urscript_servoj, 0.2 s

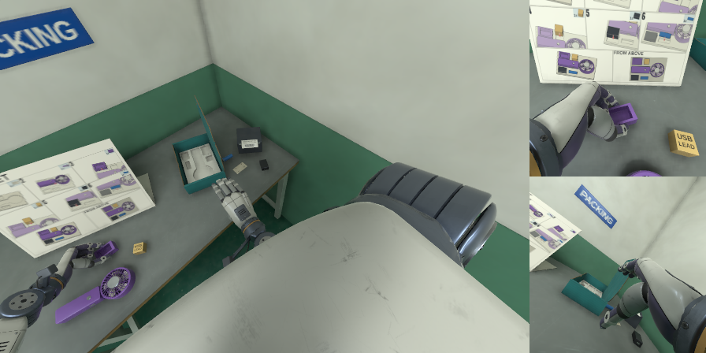R joints -21 23 -41 121 -86 -46 88, 413 -100 961, 79 0 -62, 62 0 79, 96, tips 15 -12 123, 21 106 124, 4 106 125, -13 107 122, -28 104 102. L joints 16 48 -36 71 99 -25 -4, 567 336 820, 10 -61 -79, -99 -17 0, 22, tips 15 -21 124, 14 -70 126, 6 -45 63, -10 -43 56, -22 -42 51. Torso joints 819. Base. Camera 107 -42 1518, 45 -33 -83, -60 -80 0
servoj([-0.3603, 0.4003, -0.7167, 2.1100, -1.4951, -0.7990, 1.5410]) # right
rq_move(0) # right
set_thumb([0.015, -0.012, 0.123]) # right
set_index([0.021, 0.106, 0.124]) # right
set_middle([0.004, 0.106, 0.125]) # right
set_ring([-0.013, 0.107, 0.122]) # right
set_little([-0.028, 0.104, 0.102]) # right
servoj([0.2867, 0.8463, -0.6272, 1.2385, 1.7262, -0.4303, -0.0649]) # left
rq_move(197) # left
set_thumb([0.015, -0.021, 0.124]) # left
set_index([0.014, -0.070, 0.126]) # left
set_middle([0.006, -0.045, 0.063]) # left
set_ring([-0.010, -0.043, 0.056]) # left
set_little([-0.022, -0.042, 0.051]) # left
set_torso([0.819])
set_base([0.000, 0.000, 0.0000])

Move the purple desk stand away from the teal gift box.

servoj([0.2868, 0.8471, -0.6285, 1.2400, 1.7242, -0.4293, -0.0618]) # left
rq_move(235) # left
set_thumb([0.015, -0.024, 0.124]) # left
set_index([0.015, -0.067, 0.125]) # left
set_ring([-0.010, -0.042, 0.056]) # left
set_little([-0.021, -0.041, 0.051]) # left
